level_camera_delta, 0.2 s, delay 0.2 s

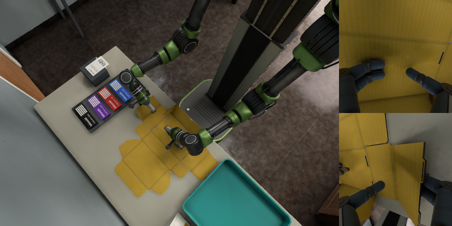R -91 1123 403, 28 91 -29, -64 40 65, 40, tips 0 -29 129, 12 28 131, -12 28 131. L 38 1136 249, -15 98 11, -68 -19 71, 39, tips 0 29 129, 12 -28 131, -12 -28 130. Base. Camera 1943, 2 94 33, 100 -2 0

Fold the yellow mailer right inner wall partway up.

R530436468485499498499t500501500i500499500m500500501 L501512501502501502508t500500500i500496502m500486508 B500500500
